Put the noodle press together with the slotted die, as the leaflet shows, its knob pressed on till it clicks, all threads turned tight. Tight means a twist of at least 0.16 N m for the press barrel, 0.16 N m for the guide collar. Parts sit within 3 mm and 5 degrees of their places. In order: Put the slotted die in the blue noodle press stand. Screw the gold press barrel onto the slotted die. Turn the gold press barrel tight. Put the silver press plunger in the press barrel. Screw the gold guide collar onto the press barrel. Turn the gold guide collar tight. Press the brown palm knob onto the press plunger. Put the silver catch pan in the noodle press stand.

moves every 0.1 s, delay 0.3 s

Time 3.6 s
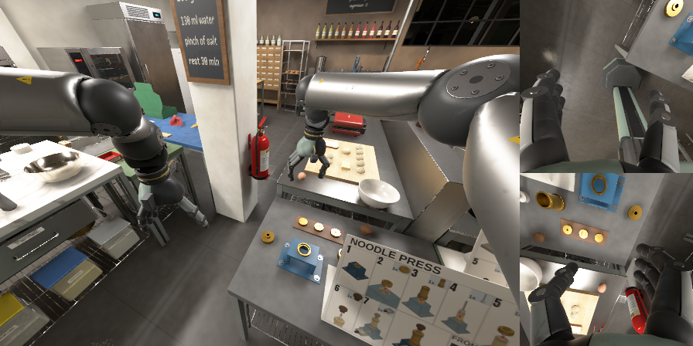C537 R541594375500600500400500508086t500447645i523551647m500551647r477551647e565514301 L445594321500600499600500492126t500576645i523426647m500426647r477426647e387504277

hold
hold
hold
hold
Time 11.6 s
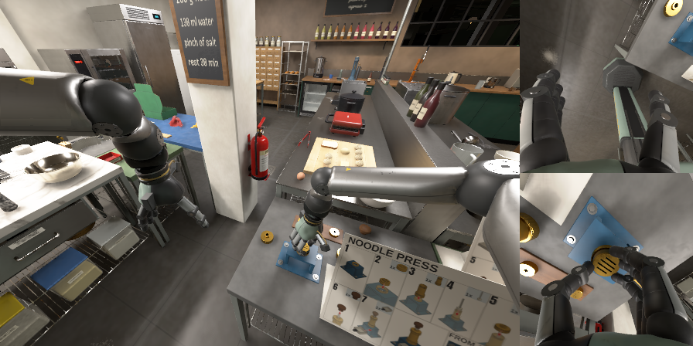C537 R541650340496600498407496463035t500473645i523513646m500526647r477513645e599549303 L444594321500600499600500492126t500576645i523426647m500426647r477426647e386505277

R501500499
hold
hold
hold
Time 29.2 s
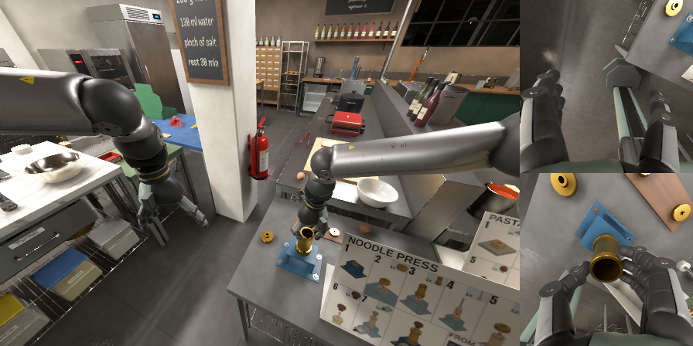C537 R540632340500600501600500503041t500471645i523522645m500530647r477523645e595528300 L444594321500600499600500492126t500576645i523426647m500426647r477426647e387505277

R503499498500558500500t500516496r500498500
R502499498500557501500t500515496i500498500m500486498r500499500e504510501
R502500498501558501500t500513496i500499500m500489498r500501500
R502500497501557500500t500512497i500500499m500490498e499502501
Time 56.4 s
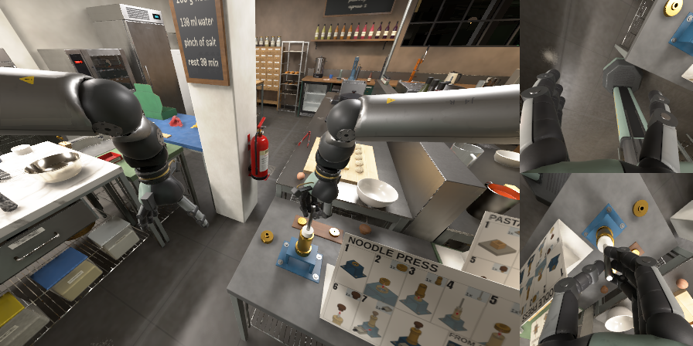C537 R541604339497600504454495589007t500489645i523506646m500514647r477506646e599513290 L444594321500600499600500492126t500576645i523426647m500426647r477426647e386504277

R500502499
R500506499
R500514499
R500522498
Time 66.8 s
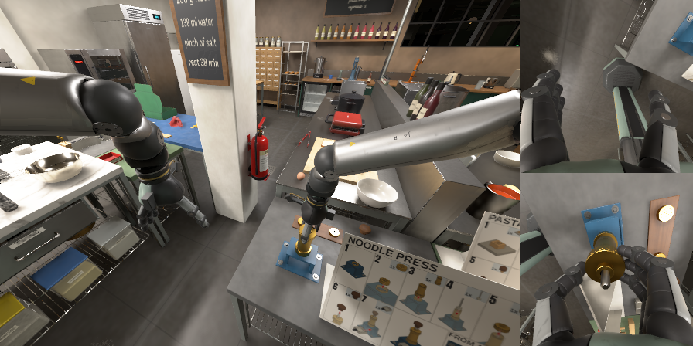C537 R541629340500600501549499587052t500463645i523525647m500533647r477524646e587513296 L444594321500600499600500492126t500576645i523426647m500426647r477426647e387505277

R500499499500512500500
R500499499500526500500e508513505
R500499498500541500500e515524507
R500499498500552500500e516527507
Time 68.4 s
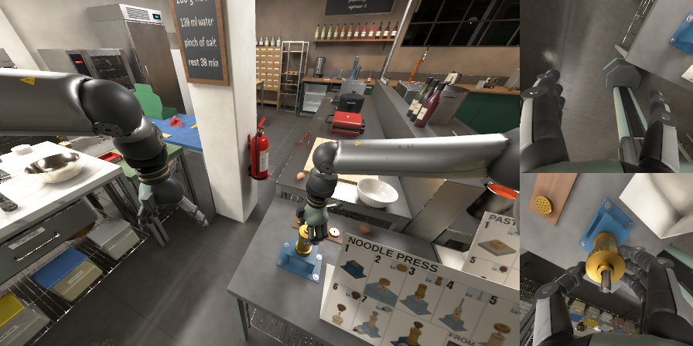C537 R540630340499600499498499400052t500463645i523525647m500533647r477525647e599533300 L444594321500600499600500492126t500576645i523426647m500426647r477426647e386505277

R501499499499558500500e500504501
R501499499499557500500e500500500
R501499499500557500500e498497500
R501499499500557500500
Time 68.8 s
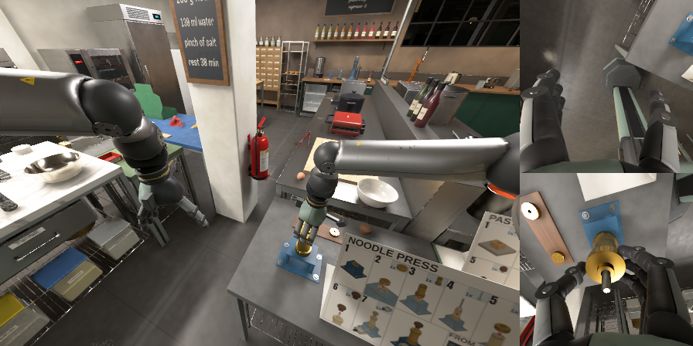C537 R540630340498600500429498430052t500463645i523525647m500533647r477525647e599534300 L444594321500600499600500492126t500576645i523426647m500426647r477426647e387505277

R501499499499559501500e499502501
R501499499499558501500e499498500
R501499499500559500500
R501499498500557500500e500500500
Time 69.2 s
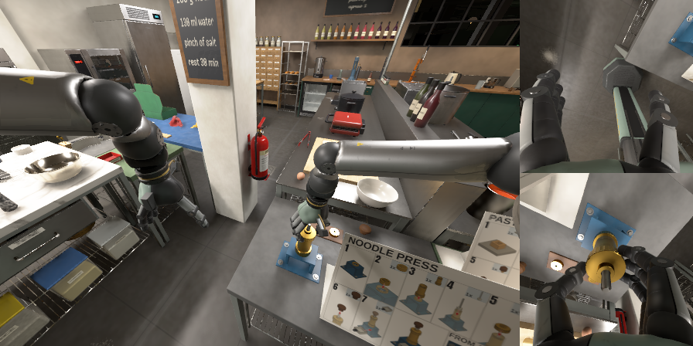C537 R540630340498600501402498521052t500463644i523525647m500533647r477525647e600534300 L444594321500600499600500492126t500576645i523426647m500426647r477426647e386505277

R501499498500558501500e499498500
R501499498500555501500
R501499498500548501500e501509502
R501499499500535501500e498501501
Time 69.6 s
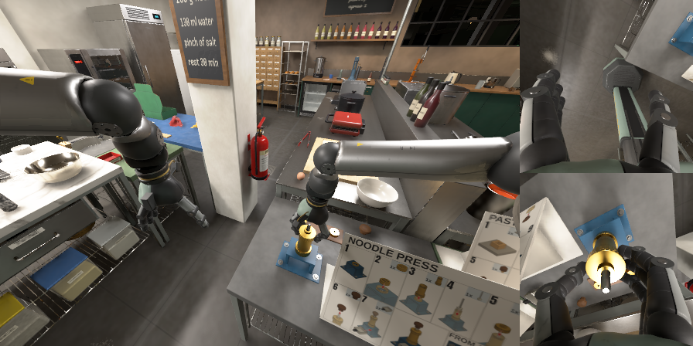C537 R541630340499600502443498582052t500463644i523525647m500533647r477525647e599533300 L444594321500600499600500492126t500576645i523426647m500426647r477426647e386505277

R501499499500520500500
R500499498500507500500
hold
hold
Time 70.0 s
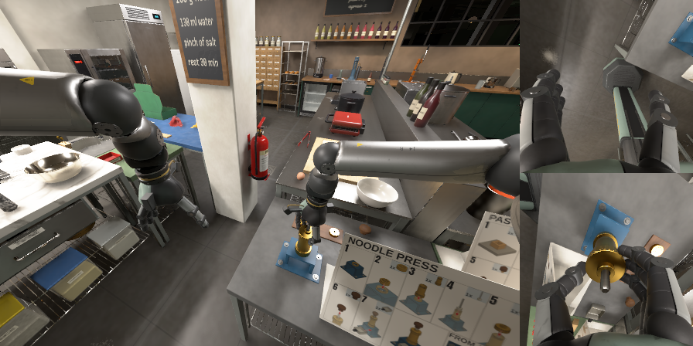C537 R541630340500600502494498600052t500463644i523525647m500533647r477525647e599534300 L444594321500600499600500492126t500576645i523426647m500426647r477426647e386505277

Rt500507499m500492498
R500498499501498500500t500502500i500498500m500497500r500499500
R500498499500496500500t500499500i500501500m500501500r500501500
R500499498500492500500
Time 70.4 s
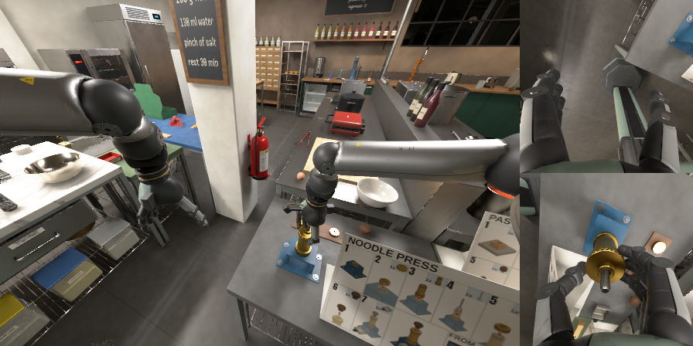C537 R541630340499600502495498600052t500463644i523525647m500533647r477525647e599535300 L444594321500600499600500492126t500576645i523426647m500426647r477426647e386505277

R500499498500483500500t500499500i500501500m500501500r500501500
R500499499500472500500i500501500m500501500r500501500e498493499
R500499499500459500500t500497500i500503500m500503500r500503500
R500499499500449500500t500494500i500509500m500506500r500509500
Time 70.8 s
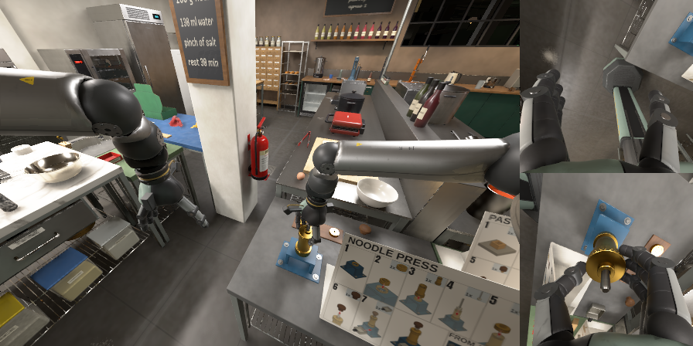C537 R541630340499600501474499597056t500462645i523527647m500536647r477526647e599534300 L444594321500600499600500492126t500576645i523426647m500426647r477426647e386505277

R500500499500446500500t500494500i500512500r500513500e494490500
R501500499500445500500t500496500m500503500r500511500
R500499498500443500500t500499501e492488499
R500499498501445500500t500501501
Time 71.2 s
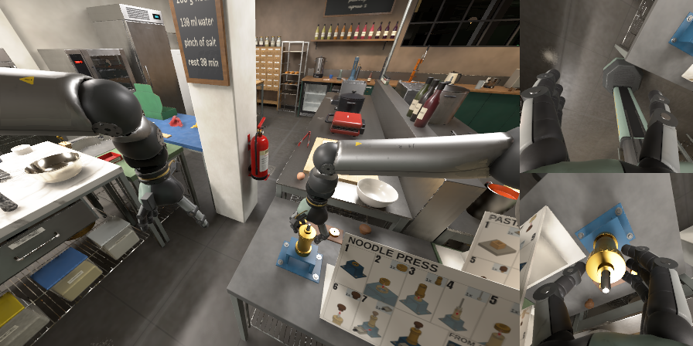C537 R541630340499600501421499562064t500457645i523535647m500540647r477534647e598530299 L444594321500600499600500492126t500576645i523426647m500426647r477426647e386505277

R500499498501444500500t500502500
R501499499501444500500e492488499
R501499499501444500500
R500499498500445500500e496496500
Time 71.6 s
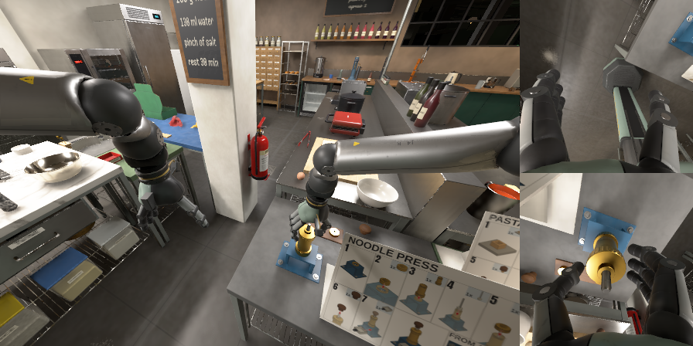C537 R540630340499600501402499481066t500457645i523540647m500541647r477540647e595525299 L444594321500600499600500492126t500576645i523426647m500426647r477426647e387504277

R501499498500444500500
R501499499501444500500e500503501
R501499499501444500500
R501500499501444500500e501502501
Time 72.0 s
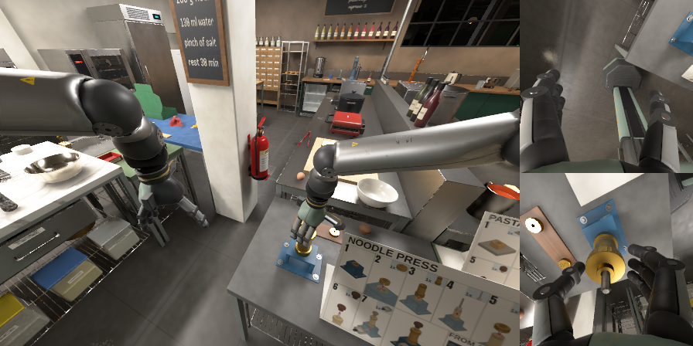C537 R541629340499600500459500409065t500458645i523540647m500541647r477540647e593521298 L444594321500600499600500492126t500576645i523426647m500426647r477426647e387504277

R501499499501445500500
R501500499501445500500e498500501
R501499499501445500500e500503501
R501499499500444500500e500502501
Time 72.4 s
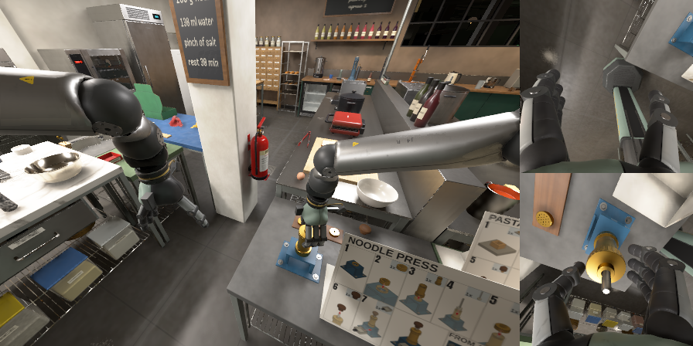C537 R541630340499600500541501409065t500458645i523540647m500541647r477540647e593522298 L444594321500600499600500492126t500576645i523426647m500426647r477426647e386505277

R501499499501444500500e499503502
R500499499501443500500
R500500499501444500500e500502501
R500499500501445500500
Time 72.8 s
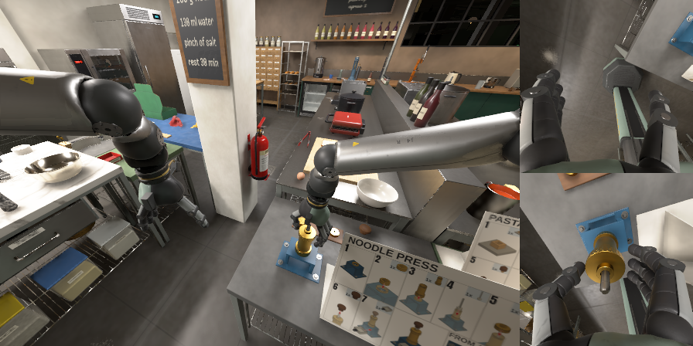C537 R541630340499600500592501461065t500458645i523540647m500541647r477540647e594522298 L444594321500600499600500492126t500576645i523426647m500426647r477426647e386505277

R501499499500444500500e500504502
R501499499501445500500
R501500499501453500500
R500499499500466500500
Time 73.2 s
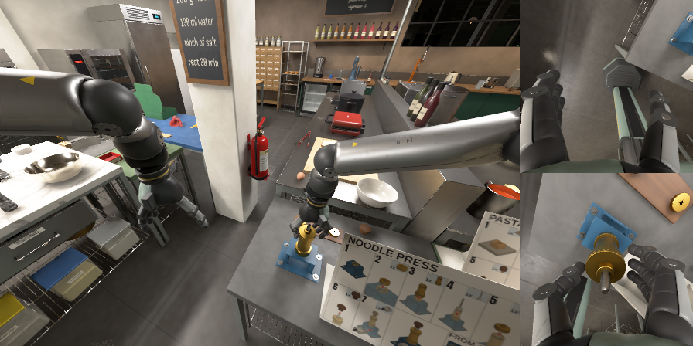C537 R541630340499600500585501553065t500458645i523540647m500541647r477540647e594522298 L444594321500600499600500492126t500576645i523426647m500426647r477426647e387505277

R500499499500481500500
hold
R500499499500499500500
hold
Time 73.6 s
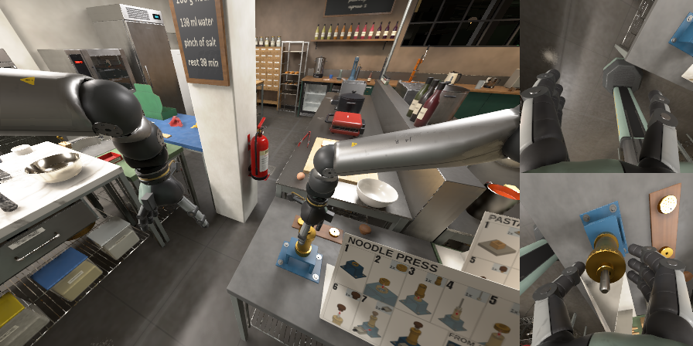C537 R541630340499600500555500583065t500458645i523540647m500541647r477540647e592520298 L444594321500600499600500492126t500576645i523426647m500426647r477426647e387505277

hold
R501499498500501500500t500502500i500498500m500498500r500498500
R501499498500503500500t500505500i500495500m500495500r500495500
R501499499500504500500
R501500499500507500500t500505500i500495500m500495500r500495500
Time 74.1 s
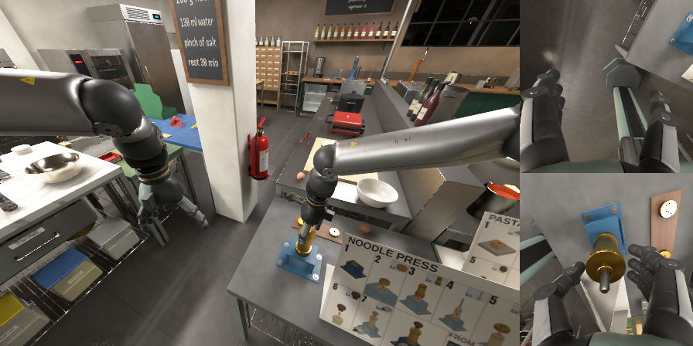C537 R541630340499600500555500584064t500458645i523540647m500540647r477540647e592520298 L444594321500600499600500492126t500576645i523426647m500426647r477426647e386505277

R500500499500516500500t500505500i500495500m500495500r500495500
R500499499500528500500t500501500i500499500m500499500r500499500
R501499499500541500500t500505499i500498499m500498499r500498499
R501500499500551500500t500513498i500495499m500493499r500495499
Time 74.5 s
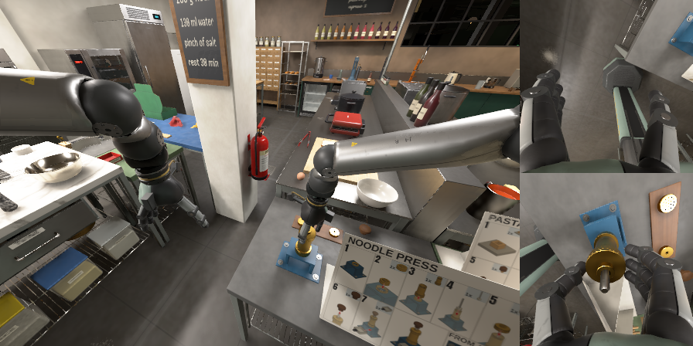C537 R541630340499600500566500575054t500463645i523534647m500535647r477534647e593521298 L444594321500600499600500492126t500576645i523426647m500426647r477426647e387505277

R501500499500555500500t500520495i500491498m500489498r500491498
R501500499500557500500e505511502
R502500499500558500500t500520495i500492499m500485498r500492499
R502499498499557500500t500518496i500494499r500495500
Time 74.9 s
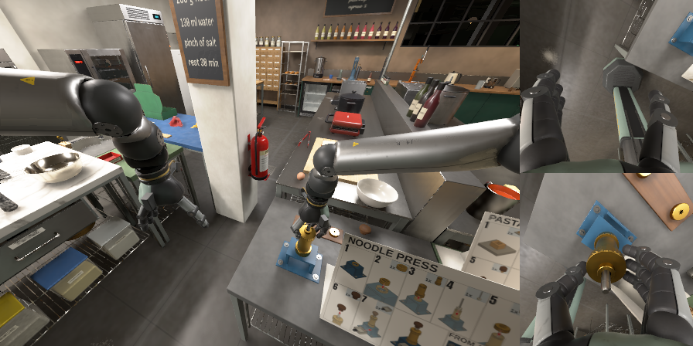C537 R541630340499600501600501502051t500466645i523528646m500535647r477528645e596526299 L444594321500600499600500492126t500576645i523426647m500426647r477426647e387505277

R502499498499556500500t500516497m500486498r500497500
R502500498500557500500t500514497i500497499m500489498e503510502
R501500498500558500500t500513498i500498500m500490499r500499500
R501500498499558500500t500512498e501504501
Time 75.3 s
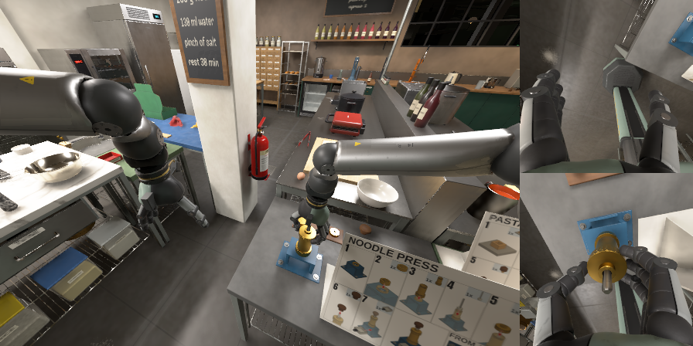C537 R541630340499600500575501433051t500466645i523527646m500535647r477527646e598531299 L444594321500600499600500492126t500576645i523426647m500426647r477426647e387504277

R501500498499557500500t500511498i500499500m500490498r500500499e499500501
R501500497500556500500t500510498
R500500497500557500500e499499500
R500500498499557500500r500499500
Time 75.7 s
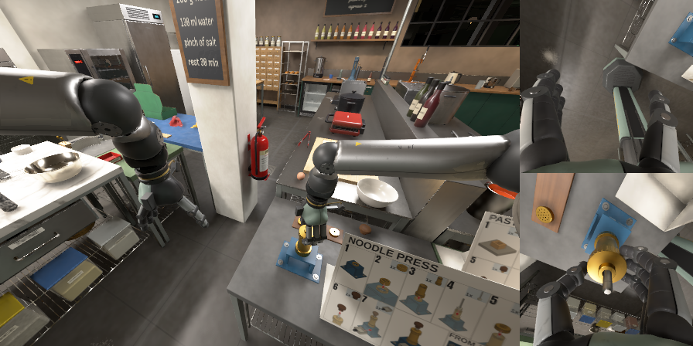C537 R541630340499600500498500400052t500465645i523528646m500535647r477527646e599533300 L444594321500600499600500492126t500576645i523426647m500426647r477426647e386505277

R500500498499557500500t500512498i500498500e498500501
R500500498500558501500t500513497m500489498r500498500e497498501
R500500498500557500500i500497499
R499500499499557500500e498502502
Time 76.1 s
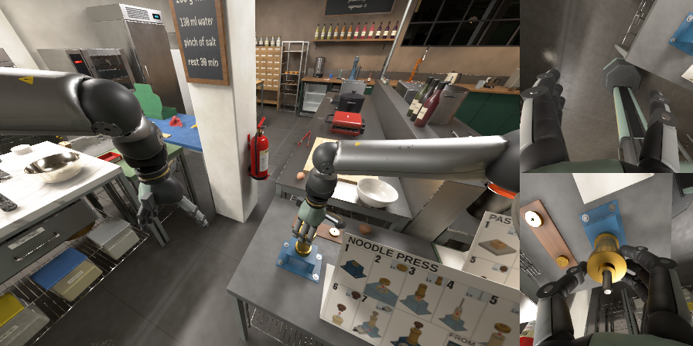C537 R541630340499600500423500437052t500465645i523528646m500535647r477528645e599533300 L444594321500600499600500492126t500576645i523426647m500426647r477426647e386504277

R499499499499556501500t500512498e497499501
R499499499500557501500
R500500499500557500500e498500501
R500500500500558500500
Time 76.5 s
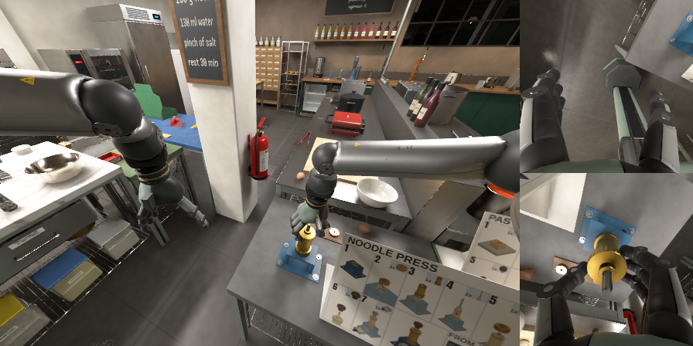C537 R541630340499600500402499517051t500466645i523528646m500535647r477527645e598533300 L444594321500600499600500492126t500576645i523426647m500426647r477426647e386505277

R500499500500558500500e500504501
R500499500500556501500e499498500
R500500500500546501500
R501500500500536500500
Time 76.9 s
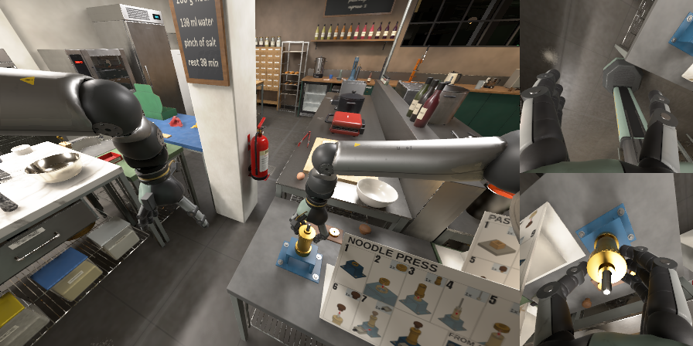C537 R541630340499600500459500591051t500465645i523528646m500535647r477527645e599534300 L444594321500600499600500492126t500576645i523426647m500426647r477426647e386504277

R501499500500519500500e499502501
hold
R500499500501501500500
hold
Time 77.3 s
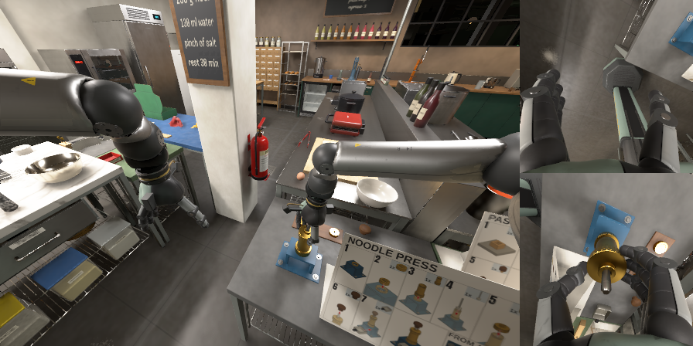C537 R541630340499600500500500600051t500465645i523527646m500535647r477527645e599534300 L444594321500600499600500492126t500576645i523426647m500426647r477426647e386505278

hold
R501499500500499500500t500509499i500499500m500492499r500499500
R501498500500497500500t500503500m500497500r500499500
R501498500500495500500t500499500i500501500m500501500r500501500
R501499500501493500500
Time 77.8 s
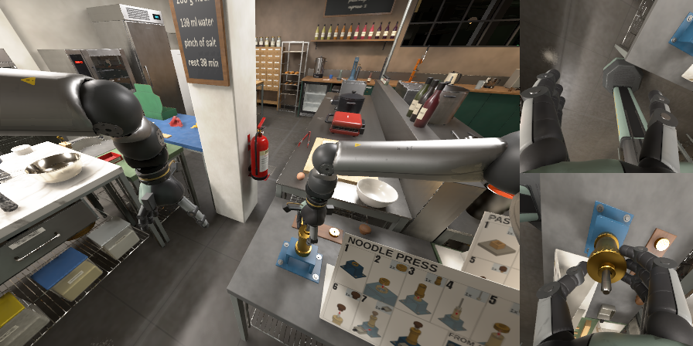C537 R541630340499600500502500600051t500465645i523527646m500535647r477527645e599534300 L444594321500600499600500492126t500576645i523426647m500426647r477426647e386505278

R500499499501483500500i500501500m500501500r500502500
R501499499500471500500t500500499i500502500m500502500r500502500
R501500499500458500500t500498500i500504500m500504500r500504500e496492499
R500500499501448500500t500494500i500509501m500506500r500509501
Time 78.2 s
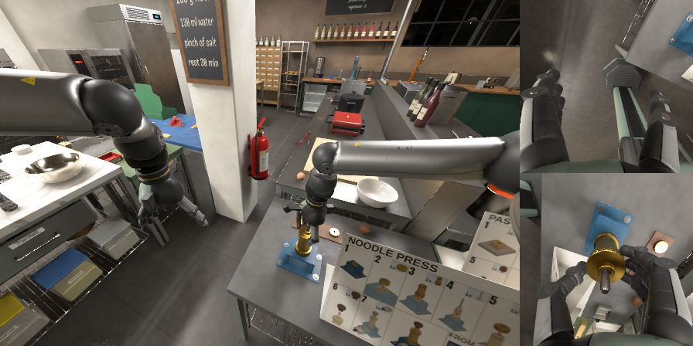C537 R541630340499600501492499600055t500463645i523528646m500536647r477528646e599533300 L444594321500600499600500492126t500576645i523426647m500426647r477426647e387505277

R500500498500445500500t500492500i500510501r500510501
R500499498500444500500t500496500m500502500r500508501e494489499
R500499499501442500500t500499500
R500499499501443500500i500502500e493488499
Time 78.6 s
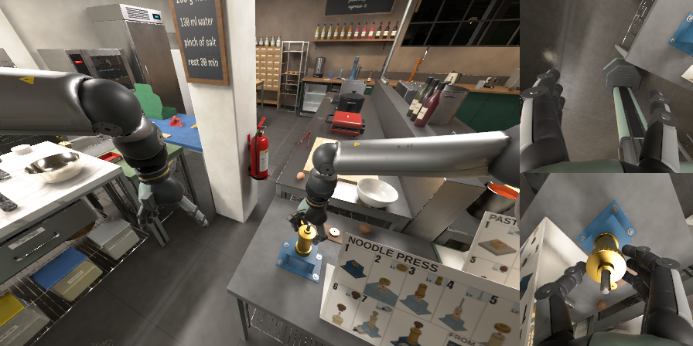C537 R540630340499600501432499573062t500460645i523534647m500540647r477534646e597529299 L444593321500600499600500492126t500576645i523426647m500426647r477426647e386504277

R501500498500443500500r500501500
R501499498500444500500r500501500e492489499
R500499498500444500500e496496500
R500499499501443500500
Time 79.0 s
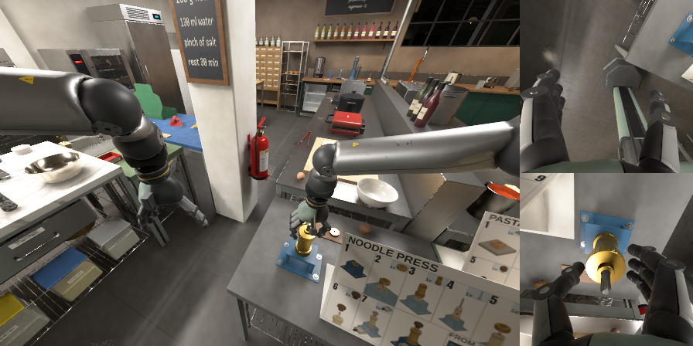C537 R541630340499600501401499485066t500457645i523540647m500541647r477540647e594524299 L444594321500600499600500492126t500576645i523426647m500426647r477426647e387505277

R501500499501443500500e499499500
R501499499501443500500e499501501
R501499499500443500500e500502501
R501499499500443500500e500501501
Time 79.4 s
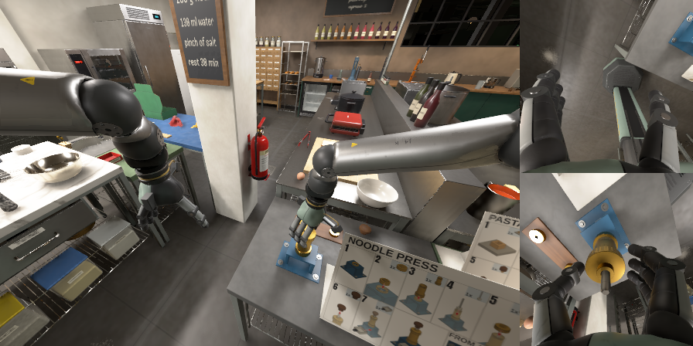C537 R540630340499600501438500422066t500457645i523540647m500541647r477540647e593522298 L444594321500600499600500492126t500576645i523426647m500426647r477426647e387505277

R501500499501444500500
R501499499501443500500e500501500
R501499499501442500500
R501499499501443500500e501503501
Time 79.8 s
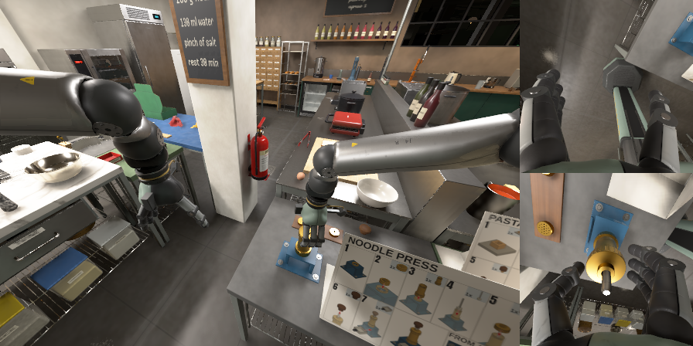C537 R541630340499600500518500402066t500457645i523540647m500541647r477540647e593522298 L444594321500600499600500492126t500576645i523426647m500426647r477426647e386505277

R501499499501444500500
R501500499500444500500e499502502
R500499499500444500500
R500499499501443500500e500503501
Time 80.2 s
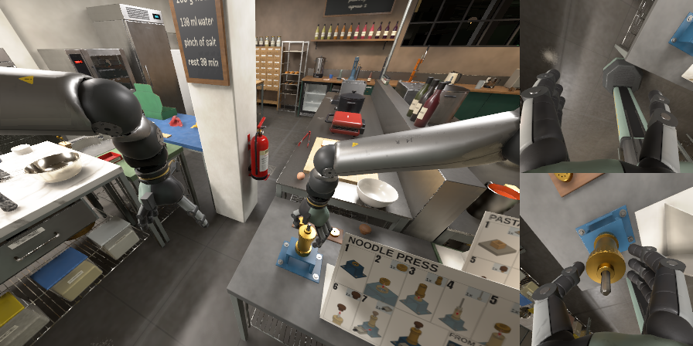C537 R541630340499600501587501451066t500457645i523540647m500541647r477540647e594522298 L444594321500600499600500492126t500576645i523426647m500426647r477426647e387504277

R500499499501444500500
R501500499501445500500
R501499499501453500500
R501499498500464500500
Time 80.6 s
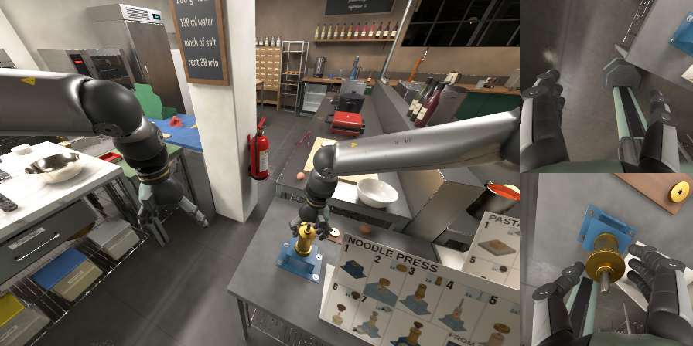C537 R541630340499600500594501533066t500457645i523540647m500541647r477540647e593522298 L444594321500600499600500492126t500576645i523426647m500426647r477426647e387505277

R500499499500481500500
hold
R500499499500499500500
hold
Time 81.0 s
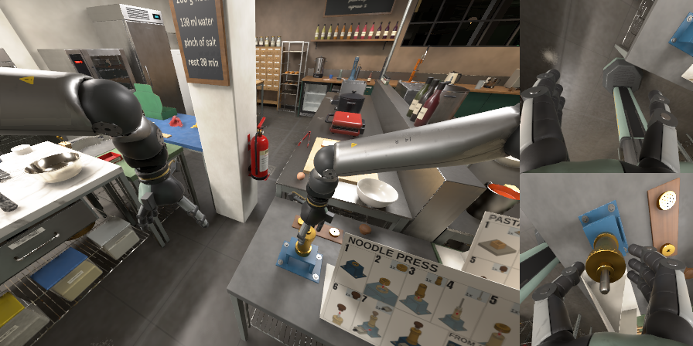C537 R541630340499600500556500583066t500457645i523540647m500541647r477540647e591519298 L444594321500600499600500492126t500576645i523426647m500426647r477426647e387504277

R501499499
Rt500502500i500498500m500498500r500498500
R501500499500501500500t500505500i500495500m500495500r500495500
R500500499500503500500t500509500m500492500
R500499499500504500500t500505500i500495500m500495500r500495500
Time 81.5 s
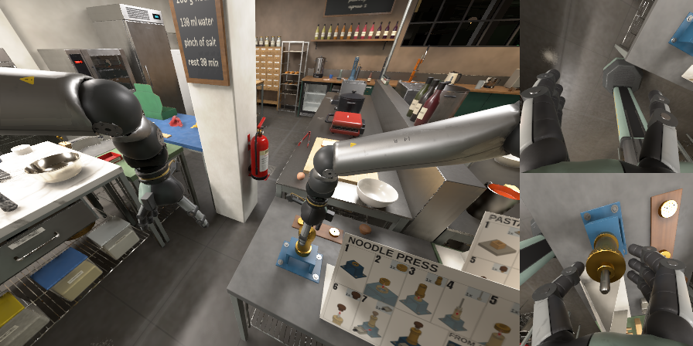C537 R541630340499600500555500584065t500458645i523539647m500540647r477540647e591519297 L444594321500600499600500492126t500576645i523426647m500426647r477426647e386504277

R500499499500506500500t500505500i500495500m500495500r500495500
R501499499500516500500t500501500i500499500m500499500r500499500
R501499499500528500500t500508498i500497499m500496499r500497499
R501500499500541500500t500516497i500494499m500492499r500494499
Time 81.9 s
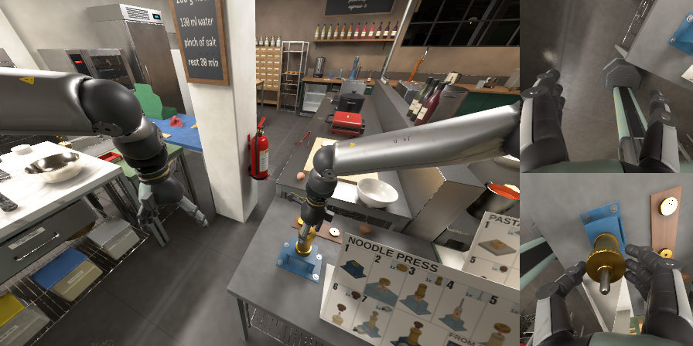C537 R541630340499600500562500578054t500463645i523533647m500535647r477534647e591519298 L444594321500600499600500492126t500576645i523426647m500426647r477426647e387504277

R501500499500551500500t500521495i500491498m500489498r500491498
R501499499500556500500t500519496
R502500499500556500500t500520495i500493499m500485497r500493499
R502500499500557500500t500517496i500495499r500496499e505511502
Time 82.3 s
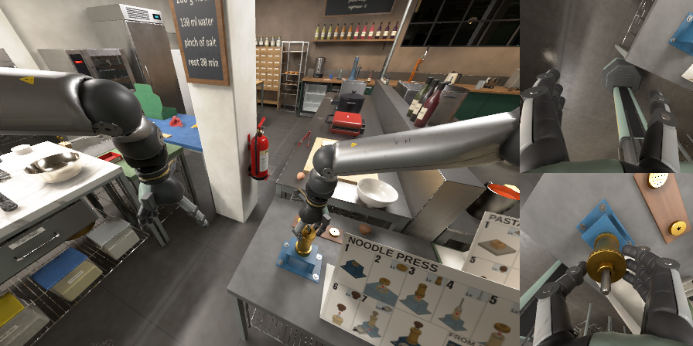C537 R541630340499600500594501533051t500466645i523529646m500535647r477529646e594523299 L444594321500600499600500492126t500576645i523426647m500426647r477426647e387505277

R502499499499556500500t500515497i500496500m500487498r500498500
R502499498499557500500t500513497i500498499m500490498r500499500
R502500498500557500500t500512498i500498500m500490499
R502500498500556500500t500511498i500499500r500499500e504510502
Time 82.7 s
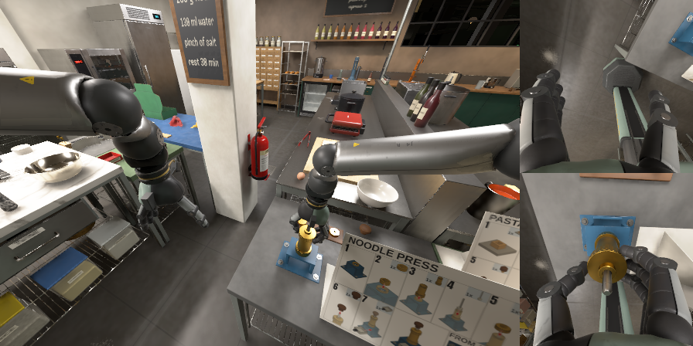C537 R540630340499600500587501451051t500466645i523528646m500535647r477527645e597528299 L444594321500600499600500492126t500576645i523426647m500426647r477426647e387504277

R502499497500556500500t500510498m500489498r500499500
R501500497499557500500r500500501e500503501
R501500497499557500500t500510498e498500501
R500500498499556500500i500499500m500490499r500500499
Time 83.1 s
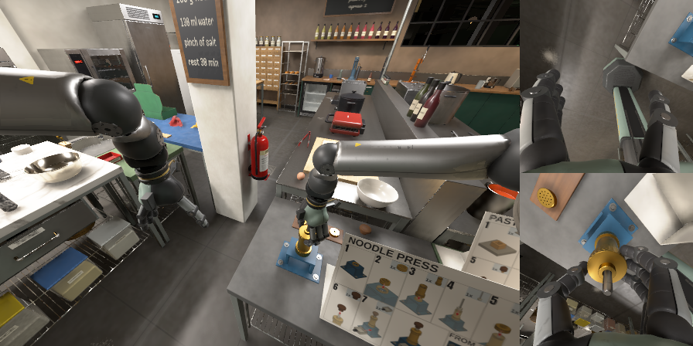C537 R541630340499600501520501402051t500466645i523528646m500535647r477527646e599533300 L444594321500600499600500492126t500576645i523426647m500426647r477426647e387505277

R500500498500556500500r500499499e499501501
R500500498500558500500e499498500
R500500498499556500500e499501501
R500500498499557501500e497499501
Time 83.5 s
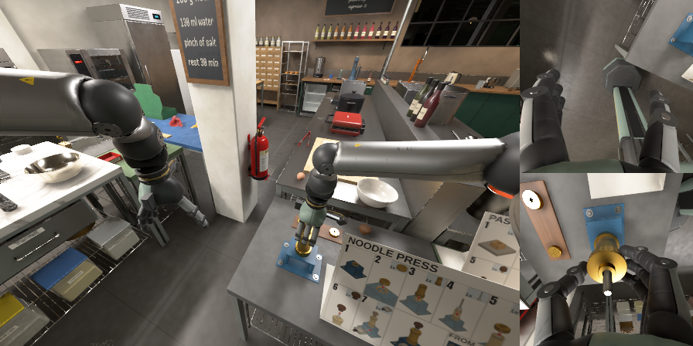C537 R541630340499600501438500422051t500466645i523528646m500535647r477528646e599534300 L444594321500600499600500492126t500576645i523426647m500426647r477426647e386505277

R499500498500557500500
R499499499500556500500e499501501
R500500499499557501500e498500501
R500500499500557501500
